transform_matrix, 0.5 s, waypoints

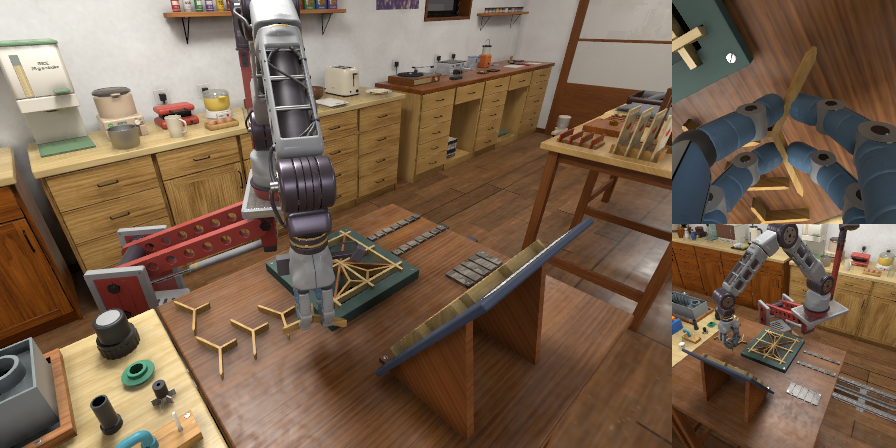R 365 -610 876, -1 -1 -100, 12 -99 1, 1, tips 19 -6 147, 18 11 147, -18 8 147, -18 -8 146. Base. Camera 356 -1079 1335, 10 86 -50, 99 -13 -2
matrix: 0.993 0.122 -0.009 0.365 0.122 -0.992 -0.013 -0.610 -0.010 0.012 -1.000 0.876; gripper: 0.001; thumb: 0.019 -0.006 0.147; index: 0.018 0.011 0.147; middle: -0.018 0.008 0.147; ring: -0.018 -0.008 0.146
base: 0.000 0.000 0.000

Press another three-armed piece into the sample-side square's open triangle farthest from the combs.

matrix: 0.581 0.813 -0.031 0.393 0.813 -0.582 -0.016 -0.511 -0.031 -0.016 -0.999 0.876; gripper: 0.000; thumb: 0.019 0.008 0.140; index: 0.018 -0.011 0.136; middle: -0.018 -0.011 0.137; ring: -0.018 0.010 0.137
